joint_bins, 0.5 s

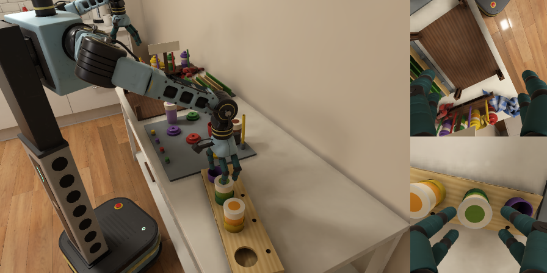R joints 70 120 -102 94 99 -60 -97, 180 -645 149, 0 0 -100, 38 92 0, 58, tips 18 -37 131, 19 37 131, -19 37 131, -19 -37 131. L joints 87 51 -71 111 -89 107 -172, 443 198 347, 4 3 -100, -62 78 0, 112, tips 19 66 131, 19 -66 131, -19 -66 131, -19 66 131. Torso joints 753. Base. Camera -314 -1065 707, 59 59 -55, 68 -73 -5

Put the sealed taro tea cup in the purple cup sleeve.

119 127 145 197 98 126 206 134 128 128 128 128 128 128 128 128 128 128 128 128 128 128 128 128 128 128 128 255 128 128 128 128 128 128 128 128 128 128 128 128 127 128 128 128
